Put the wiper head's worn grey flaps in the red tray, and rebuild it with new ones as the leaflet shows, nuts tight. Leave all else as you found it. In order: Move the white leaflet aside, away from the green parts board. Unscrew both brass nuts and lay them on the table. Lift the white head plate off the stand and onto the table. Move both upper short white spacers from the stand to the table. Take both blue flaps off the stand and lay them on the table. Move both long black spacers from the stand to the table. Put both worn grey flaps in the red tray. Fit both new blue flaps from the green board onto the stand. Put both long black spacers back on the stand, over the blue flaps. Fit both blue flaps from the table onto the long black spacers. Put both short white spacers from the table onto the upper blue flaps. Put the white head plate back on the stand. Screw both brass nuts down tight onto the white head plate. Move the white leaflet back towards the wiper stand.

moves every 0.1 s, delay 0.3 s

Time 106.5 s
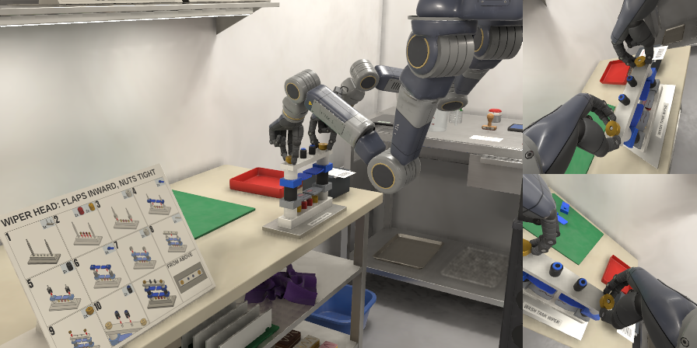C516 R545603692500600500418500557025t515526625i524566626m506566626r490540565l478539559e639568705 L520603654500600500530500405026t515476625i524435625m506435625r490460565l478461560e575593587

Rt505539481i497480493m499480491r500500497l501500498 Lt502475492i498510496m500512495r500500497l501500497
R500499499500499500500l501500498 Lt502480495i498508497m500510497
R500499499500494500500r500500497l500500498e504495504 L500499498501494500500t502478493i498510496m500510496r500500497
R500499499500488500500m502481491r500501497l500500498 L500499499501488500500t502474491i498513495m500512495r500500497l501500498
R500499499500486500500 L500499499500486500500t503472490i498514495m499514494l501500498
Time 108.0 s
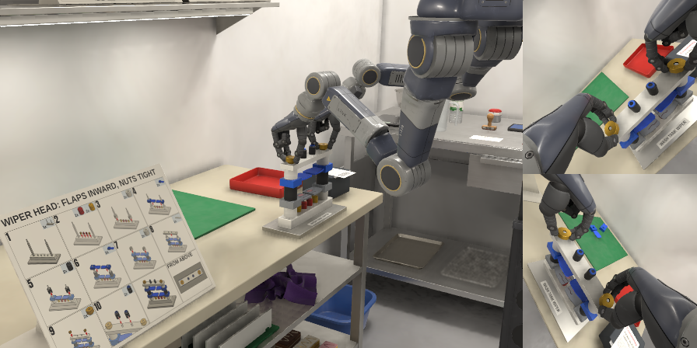C516 R545604692500600500401500510020t520529624i524565625m507563625r490542556l478541552e646561710 L520603655500600500572500431020t511472624i523438625m506436625r490459557l478459552e580594585

R500499495500496500500 L499499497t514462482
R500499495500498500500t493539481m499486493 Lt515462482r500499500
hold
R500499495500499500500t492539481 L500499498500499500500t516462482m498521490
R500499496500495500500 L500499498500494500500
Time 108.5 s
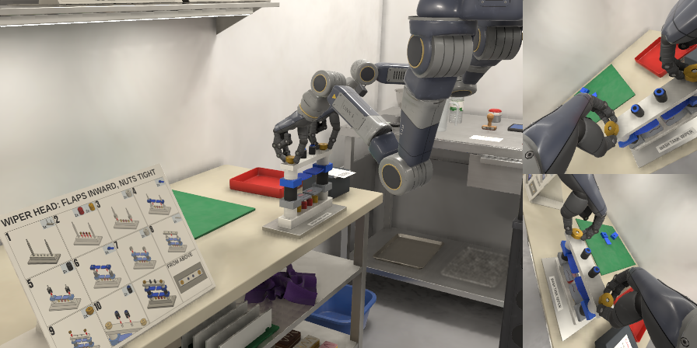C516 R545604693500600500400500494019t523530624i524565625m505561624r490543556l478542551e647559711 L520604655500600500582500443019t509472623i525440624m507436625r489457556l478458551e581594586

R500499496500490500500t491539481m501486493 L500499498500490500500
R500499496500488500500 L500499498500488500500
R500499496500487500500e497494503 L500499498500488500500t518462482i495517493m497522489
R500499498500488500500t496538481m501482491 L500499498500488500500
R499499499500488500500 L500499498500488500500t515465484i495517493m500519491
R499499500500488500500t505538482i497482493m500479490 L500499499500487500500t514464483i495519492m505514493
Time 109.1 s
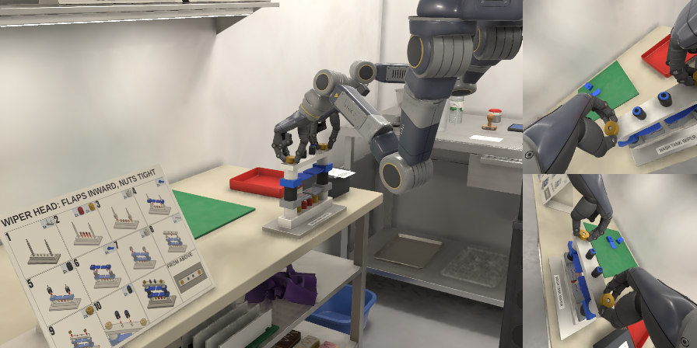C516 R545604692500600500401500483019t516530624i524565625m504563625r490543556l478542551e647558712 L520604655500600500588500453019t509471623i526440624m508435625r490457556l478458551e582593587

R499499501500490500500 L500499499500488500500t513462482i495522491
R499499501501494500500t510538483i497485494 L501500501500493500500t505463482i496524490m501514493
Rt511538482 Lt499464483m501511494
Lt496465484
Rt511539482
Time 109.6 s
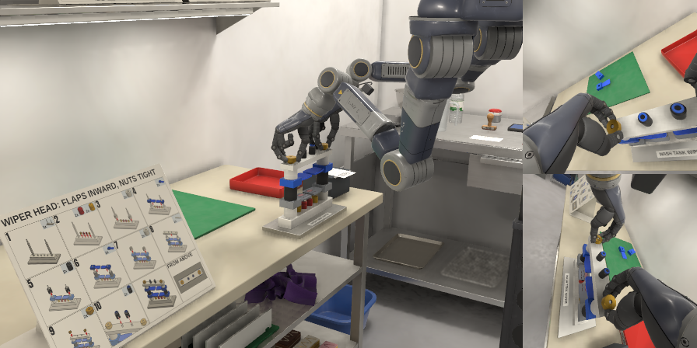C516 R546604691500600500408500462018t506530623i524561624m505565625r490543556l478542551e645557712 L520603653499600500597501474017t525471623i523435625m504442623r490457556l478458551e583592590

Rt509530488i497488495m501484493 Lt497473489i500519493m501507496
Rt502511497i499496498m501494498 Lt498490498i501507499m500503499
Rt499499500i500501500m500501500 Lt500501500i500499500m500499500
Rt499498500i500502500m499502500 Lt500502500i499498500m500498500
Rt499498499i500503500m499504500 Lt501502500i499497500m500496500
